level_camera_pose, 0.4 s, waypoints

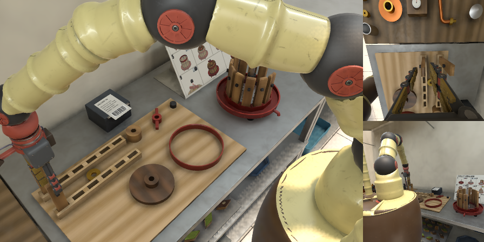R -330 723 467, 1 100 0, -73 1 68, 36. Base. Camera 884, 1 72 69, 100 -1 0
R418681367501600500427501568036 B500500500

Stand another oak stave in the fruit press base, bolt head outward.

R418683367501600500427500569008 B501501500
